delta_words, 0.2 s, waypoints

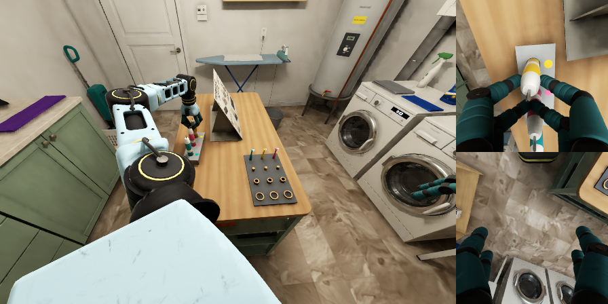R 476 308 123, 0 100 0, -52 0 86, 112, tips 19 -66 131, 19 66 131, -19 66 131, -19 -66 131. L -185 474 654, -4 100 1, 99 4 -13, 18, tips 19 16 130, 19 -19 131, -19 -7 127, -19 4 127. Base. Head 59 45. Camera 594, 0 71 70, 100 0 0

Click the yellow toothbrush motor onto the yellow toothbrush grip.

R up 1 L up 11 away 1 tipaway 0 close 15t500481492i500531485m500517490r500483490 B500500500
